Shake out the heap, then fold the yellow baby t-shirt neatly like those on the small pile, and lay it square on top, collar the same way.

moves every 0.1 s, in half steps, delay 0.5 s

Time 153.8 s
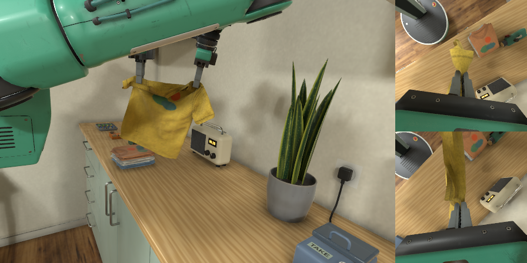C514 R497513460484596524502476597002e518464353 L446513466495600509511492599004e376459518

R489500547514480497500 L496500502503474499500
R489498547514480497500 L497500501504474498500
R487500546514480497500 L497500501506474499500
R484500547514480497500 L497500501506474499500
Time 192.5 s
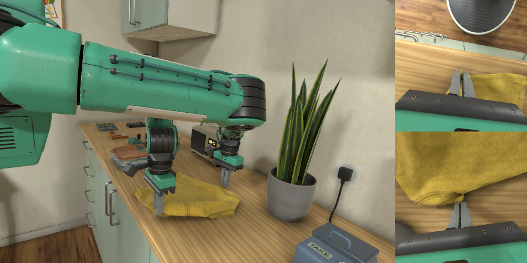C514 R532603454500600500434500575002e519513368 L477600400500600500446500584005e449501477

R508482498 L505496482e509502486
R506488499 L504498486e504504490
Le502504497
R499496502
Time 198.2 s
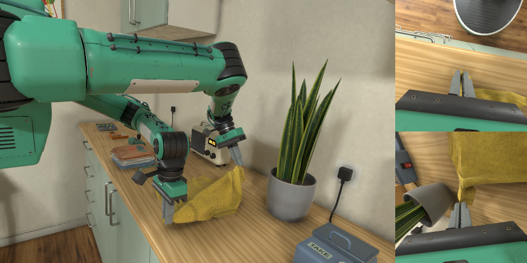C514 R544581451542584465446554565002e509497385 L485600390500600500445500584005e441544472

R487534509 L500502504
R484536511 L498502503
R483532513 L498502503
R480530513 L499502502
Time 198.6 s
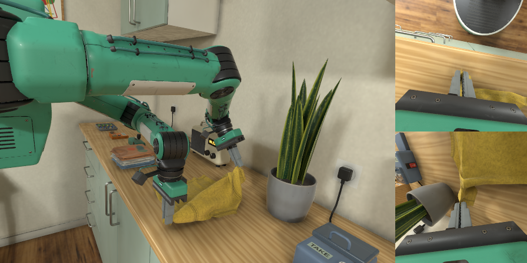C514 R543583451544581460448559562002e507499388 L485600390500600500445500584005e441544472

R479524515e480540516 L499502502
R476524516e480542513
R475522517 L497502501
R473520521
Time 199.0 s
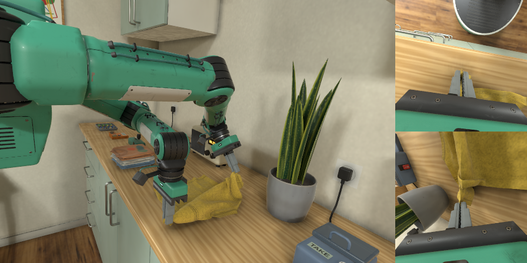C514 R541590453544581460448559562002e504504391 L485601391500600500445500584005e440545472

R472520522 L499502502
R472518522
R472514522
R473510521 L498500499
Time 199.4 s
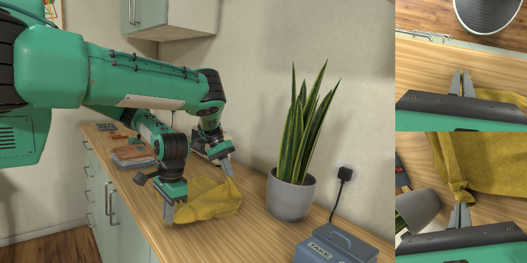C514 R537596457544581460448559562002e501511394 L486601391500600500445500584005e440545472

R478506517e474526514 Le494508498
R482504510e480526509 Le492516497
R491502504
hold
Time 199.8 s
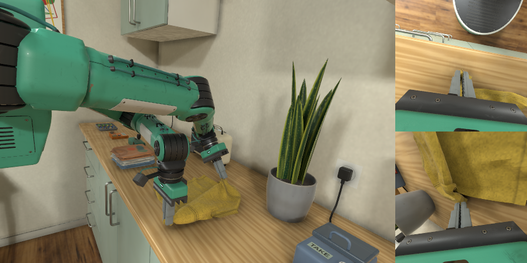C514 R531600462544581460448559562002e495516399 L486602392500600500445500584005e440545473

hold
hold
hold
hold
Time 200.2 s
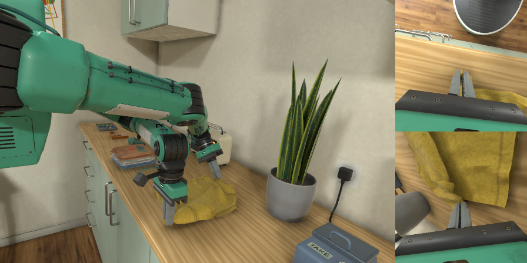C514 R527602465544581461448559562002e490521402 L486602392500600500445500584005e439547472

R499496494
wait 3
R497498498500500500522
hold
hold
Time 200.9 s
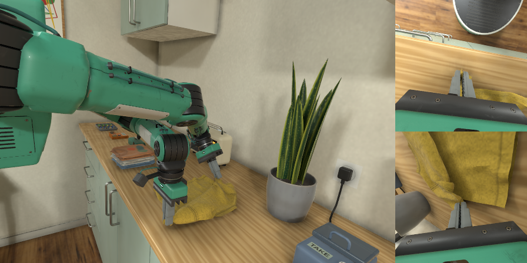C514 R527602465544581461448559562002e490521402 L486602392500600500445500584005e439547472

hold
hold
hold
R497490501503500502500
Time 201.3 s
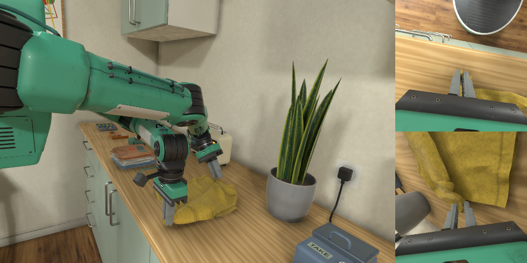C514 R527602465544581461448559562023e490521402 L486602392500600500445500584005e439547472

R495480504505500503503
R494470506507500507500
R495466508510502511503
R498470506513500513500
R501476503517498513500
R506478499519498512500
R508482495519500512500
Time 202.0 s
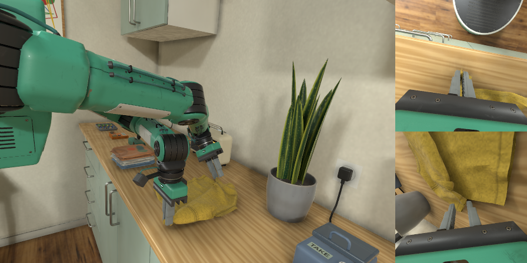C514 R527600466543582462447557563027e491519401 L486602392500600500445500584005e439547472

R509484494519500512500
R513486491520498513500
R516486489521498511500
R521488485521498511500
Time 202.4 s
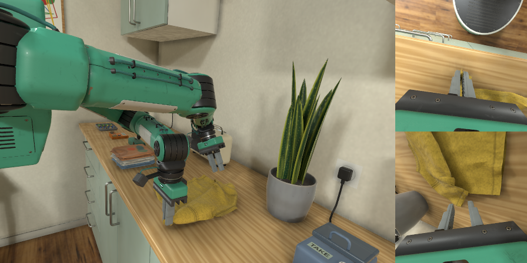C514 R527595468536588470443546568030e498514396 L485602392500600500445500584005e439547472

R522490483521498511500
R527492479521498511500
R527494477520498510500
R524496477518498509500
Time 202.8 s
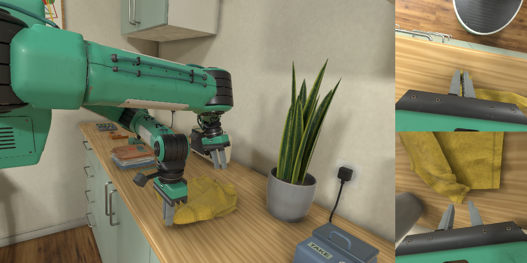C514 R529592467528595483439531573030e507510388 L486602392500600500445500584005e439547472

R519496481515498507500
R514498485510500504500
R507498493506500502500
hold
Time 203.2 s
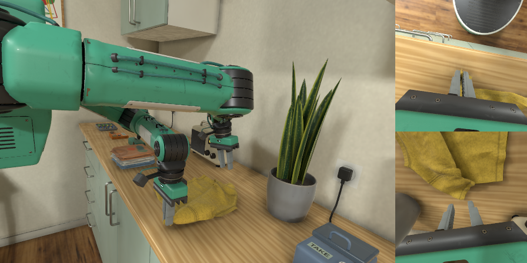C514 R534590464520598498436514575030e515509375 L486602392500600500445500584005e439547472

hold
hold
hold
hold
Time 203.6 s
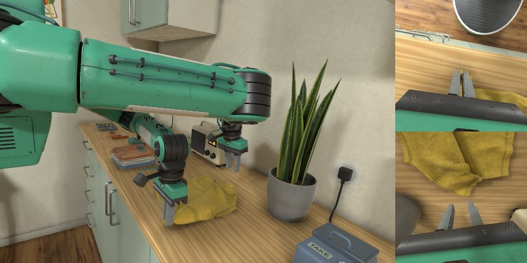C514 R539590460515598509435503576030e521509365 L486602392500600500445500584005e439547472

R497498501
hold
hold
R497498501
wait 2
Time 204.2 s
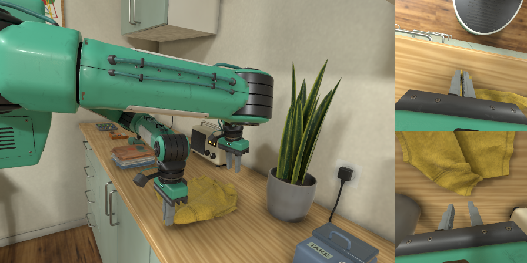C514 R539590460515598510434502576030e521510364 L486602392500600500445500584005e439547472

L497504501
L494508501
L494512501
L496510502
L497506501
hold
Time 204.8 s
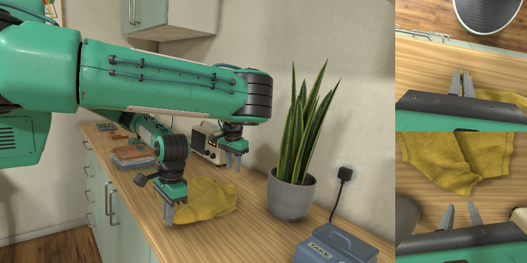C514 R539590460515598510434502576030e521510365 L486602392500600500445500584005e439547472

hold
hold
L497498501500500500521
hold
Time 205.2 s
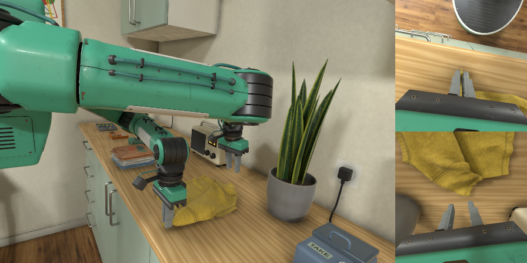C514 R539590460515598510434502576030e521510365 L485605392500600500445500584005e438548472

hold
hold
hold
hold
hold
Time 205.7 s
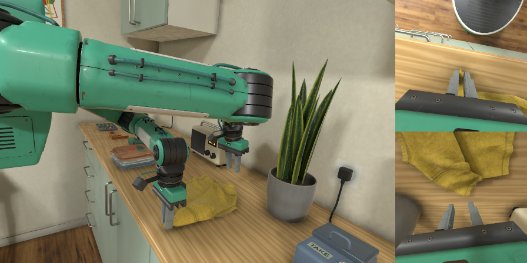C514 R539590460515598510434502576030e521510365 L485605392500600500445500584022e438548472

R497494498 L498484499
R497490498 L497468501
R496484495498500499500 L497448501
R495480492497500501500 L496438502501500498504
R493478488 L493440507500502500500
R492478486499502502500 L489450517
R493478481499506502500 L480458535500506500500
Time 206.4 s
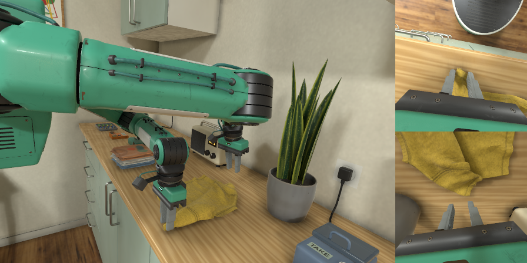C514 R539589460515598510434502575030e521510364 L485604392500600500445500584026e438548472

R493478477501510503500 L472462551500508500500
R494480472500512504500 L465464570500512500500
R492482469500516504500 L458468580500514500500e454472575
R494482465500520504500 L454472591500516500500
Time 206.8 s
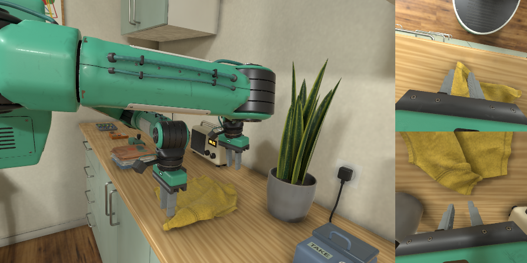C514 R539586458514599509434503575030e522507363 L485593393500600500445500584030e440544474

R492482464498522506500 L453474596500518500500
R490484463500522507500 L454480599502520501500
R488486464501522506500 L456482595502520501500
R485490464500524504500 L462486590502520501500
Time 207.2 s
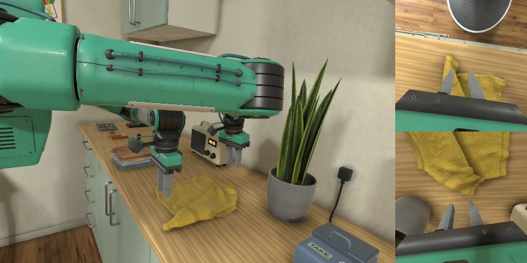C514 R538582454513599508439501579030e524505359 L480584403500600500450500587030e435540484

R483492468498524506503 L466490583500520500500
R476494471498524506500 L476494575500522500500
R472496473500522504500 L485498569500522500500
R467498470500522504500 L491498566502522501500e453478529
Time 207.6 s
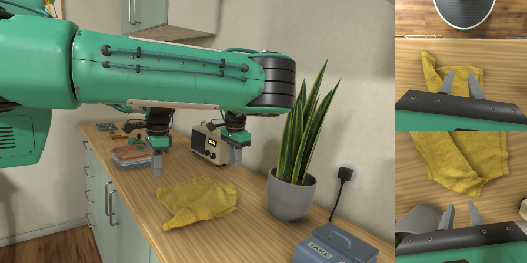C514 R537579446510599506452499588030e526503352 L470579423501600500462501593030e421534501

R462500466498524506500 L499498565502522501500e457476527
R455500462497526505500 L505498570500526500500
R451498462497528505500 L512498574500528500500
R449498461500528504500 L515500573502528501500
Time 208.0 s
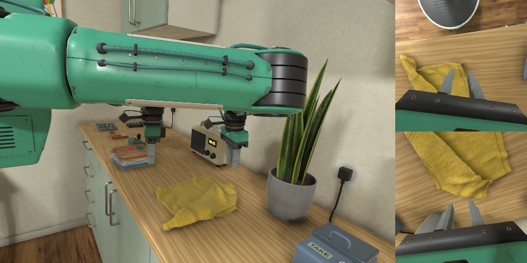C514 R533577440507600505468498595033e528501346 L464577441501600499477501597030e405530513

R448498460500528504500 L520500572503528499500
R448500460497528505500 L524498567501530498500
R448498462497528505500 L527498562501530498500
R453498466498528503500 L531498555500528500500
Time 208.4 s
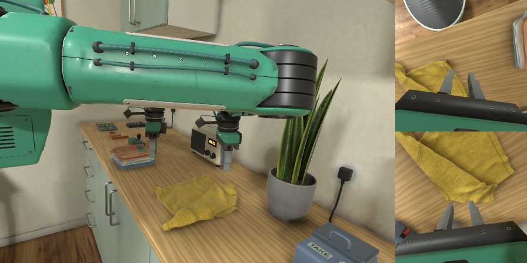C514 R526577433504600502485498599033e529501341 L463577456500600499494501600030e395525519

R457498470499528502500 L534498548500528500500
R463500476499528502500 L534498536501528498500
R465502480499528502500 L535500527503526499500
R464504486500528500500 L538504522503524499500
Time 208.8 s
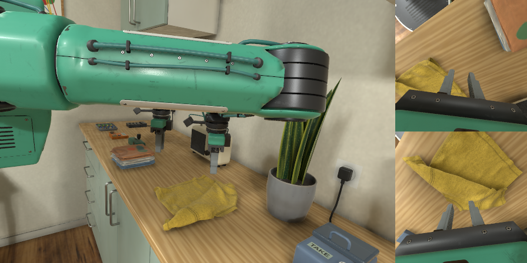C514 R515577425502600501506499600033e529501335 L468577471500600500515500599030e389522522

R462508497500526500500 L541508517500524500500e533496490
R457512508500526500500 L543512511500524500500
R453516515500526500500 L543514506501524498500
R448520522500528500500 L547520501501524498500
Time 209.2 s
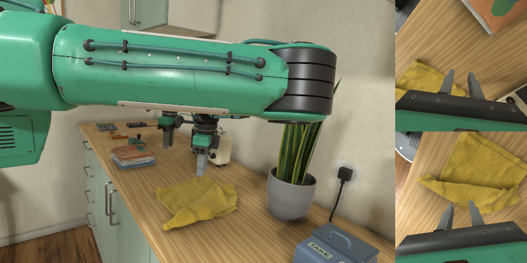C514 R506577419500600500527500596033e530501331 L475577481500600499535501594030e390521522

R448524529500528500500 L547524497500524500500
R446528537500526500500e489522559 L550526492500524500500
R444530543500526500500e485524564 L554528487501524498500
R442532546500526500500e480524573 L557530482501522498500
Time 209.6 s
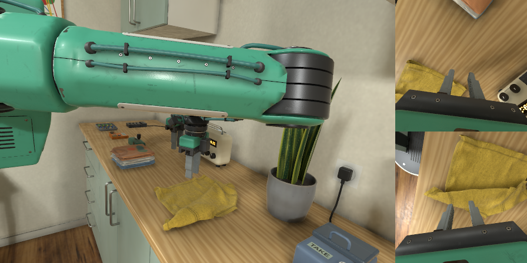C514 R498579418500600499545500589033e530503333 L483579486500600500551500586030e396520520

R442534551500526500500e478534569 L558532475501522498500
R449528550503524499500e474530567 L557528474501520498500
R454526546503522499500 L550526473501518498500
R466520535500516500500 L537520476500514500500
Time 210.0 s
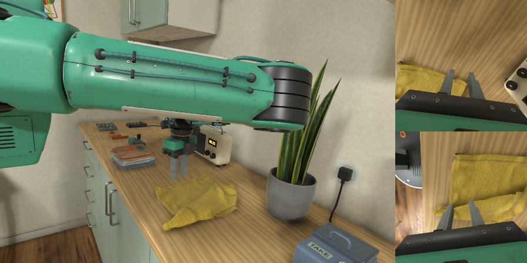C514 R487584425500600499562501578033e528507344 L494584485500600499566501575030e406522515

R478512524500512500500 L525512483500508500500
R488506511 L514506490501504498500
hold
R498498499
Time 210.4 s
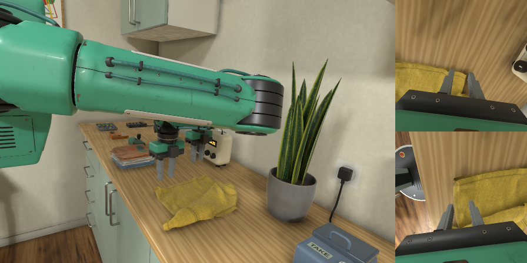C514 R476591435500600499576501565033e523513358 L506591481500600500577500563030e417525508

hold
hold
R499502497 L500502496
R499504494 L501506491
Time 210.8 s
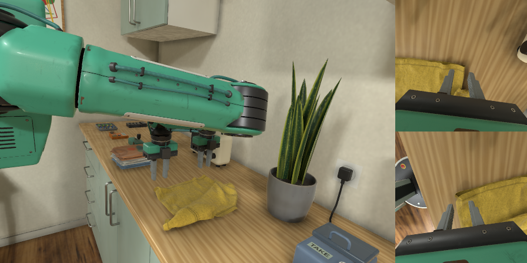C514 R471595441500600499582500558033e520516366 L513595478500600500582500558030e423527503

R498508492 L504512486
R499512490502500501500 L504514486
R499518490 L504518486
R500522493 L502520489
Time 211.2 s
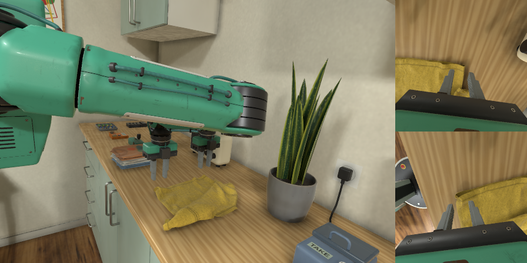C514 R471595441500600499582500558033e520516366 L513595478501600500582500558030e423527503

R498526496 L502522494
R498526499 L499522497
R498524499 L499520497
R498522499 L499516497
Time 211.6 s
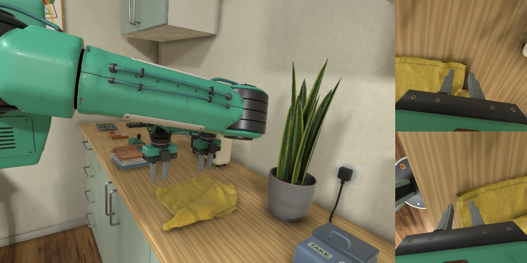C514 R471597440500600500582500558033e520517365 L514598476500600500582500558030e424529501

R498518499 L498510499
R498512499 L497506498
R498506499
L499500497
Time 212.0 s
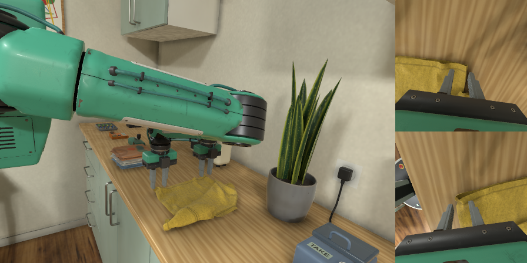C514 R471603439500600500582500558033e519520364 L514603474500600500582500558030e425531499

Le510492495
R499498497
L498496499500500500500
hold
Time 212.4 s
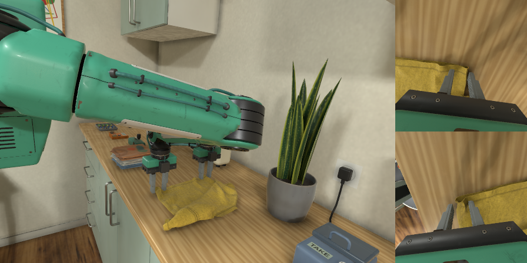C514 R471606440499600500582500558033e519523364 L514605474500600500582500558030e425533499

hold
L498500499
R498502499 L498502499
R498504499 L499504497
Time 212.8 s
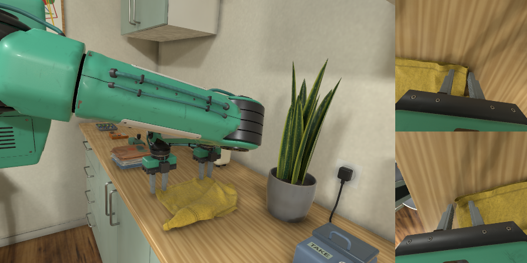C514 R471606439500600500582500558033e519523365 L515605474501600500582500558030e426531499

R498504499 L499502497
R499502497 L498502499
R499504497 L498504499
R498504499 L498504499
R498504499 L498504499
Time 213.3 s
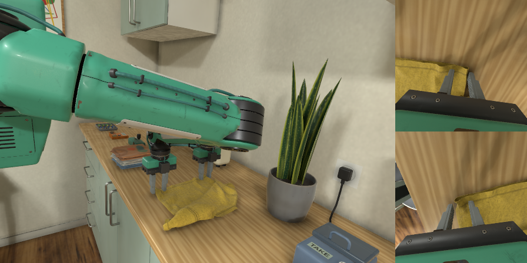C514 R471607439500600500582500558033e519523364 L514606474500600500582500558030e426532499

R498502499 L498504499
R498504499
hold
hold
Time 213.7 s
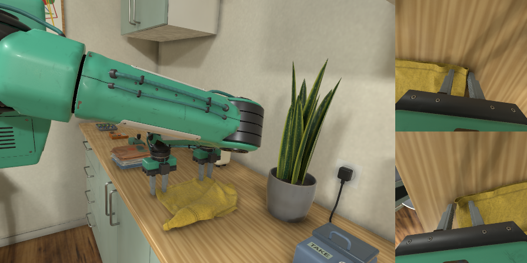C514 R471608439500600500582500558033e518524364 L514607474500600500582500558030e426532498

R498504499500500500490 L498504499500500500490
L498504499500500500490
hold
R497502498
R497502498500500500490 L498502499500498500492
